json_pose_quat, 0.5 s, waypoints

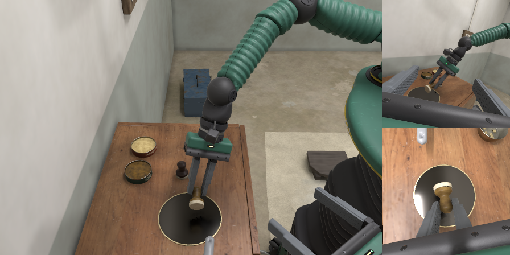R 581 156 73, 18 42 -89, 94 18 27, 25. L 373 338 255, 68 -73 -7, -73 -68 0, 110. Camera 504 747 767, 12 -77 -63, -99 -14 -1
{"right": {"position": [0.581, 0.156, 0.073], "rotation": [0.059, -0.598, -0.767, -0.224], "gripper": 0.025}, "left": {"position": [0.373, 0.338, 0.255], "rotation": [0.272, 0.671, -0.290, 0.625], "gripper": 0.110}}

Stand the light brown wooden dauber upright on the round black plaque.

{"right": {"position": [0.583, 0.163, 0.074], "rotation": [-0.059, -0.481, -0.853, -0.192], "gripper": 0.021}, "left": {"rotation": [0.271, 0.671, -0.291, 0.626]}}
